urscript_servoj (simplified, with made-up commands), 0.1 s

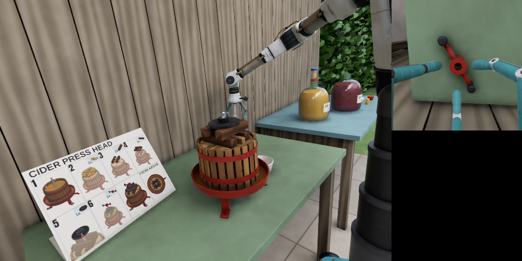R joints 57 65 -84 63 88 -63 -33, 499 -650 87, 0 0 -100, 86 52 0, 56, tips 0 -34 199, 30 18 199, -30 18 200. Torso joints 478. Base. Camera 343 640 493, 30 -90 -30, -95 -27 -14
servoj([0.9999, 1.1303, -1.4611, 1.1068, 1.5302, -1.0962, -0.5695])
rq_move(173)
set_thumb([0.000, -0.034, 0.199])
set_index([0.030, 0.018, 0.199])
set_middle([-0.030, 0.018, 0.200])
set_torso([0.478])
set_base([0.000, 0.000, 0.0000])

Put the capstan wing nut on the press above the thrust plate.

servoj([0.9975, 1.1261, -1.4607, 1.1013, 1.5305, -1.0938, -0.5716])
set_thumb([0.000, -0.035, 0.200])
set_base([0.000, 0.000, -0.0001])
